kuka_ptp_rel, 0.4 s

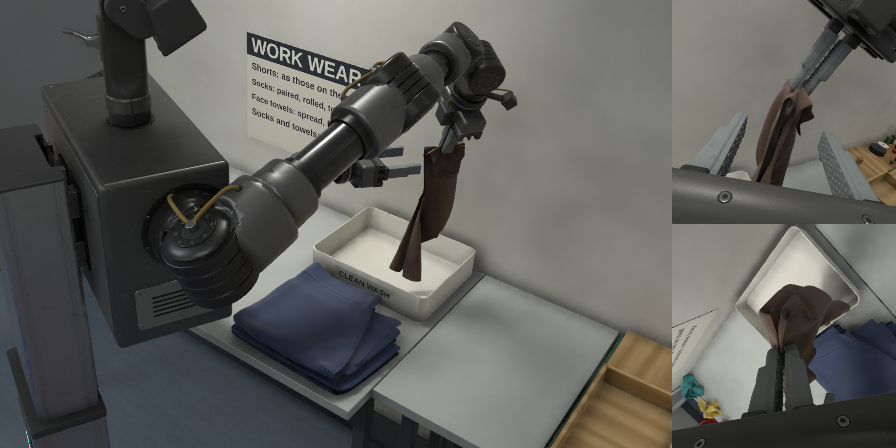R joints 114 -13 -135 37 -40 60 -2, 689 55 1152, 6 37 -93, -14 -92 -38, 5. L joints 20 -7 -35 122 45 -50 151, 612 82 1122, 99 -13 -5, -13 -99 0, 69. Torso joints 776. Base. Camera -219 -1044 1847, 44 72 -54, 87 -49 5

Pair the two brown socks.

R: PTP_REL {A1 0.06, A2 -0.08, A3 0.21, A4 0.15, A5 -0.16, A6 -0.20, A7 0.04}
R: GRIP(0.0)
L: PTP_REL {A1 0.13, A2 0.13, A3 -0.37, A4 0.18, A5 0.64, A6 -0.10, A7 -0.29}
